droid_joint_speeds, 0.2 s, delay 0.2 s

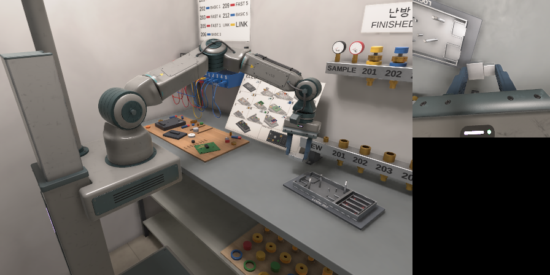R joints -4 70 -68 86 62 73 90, 525 -322 87, -10 1 -100, -30 95 4, 50. Torso joints 542. Base. Camera -220 -750 511, 57 72 -40, 77 -64 -5

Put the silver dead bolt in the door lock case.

[0.24, 0.17, 0.00, -0.28, 0.05, 0.04, 0.61, 0.58, 0.000, 0.000, 0.000, 0.00]
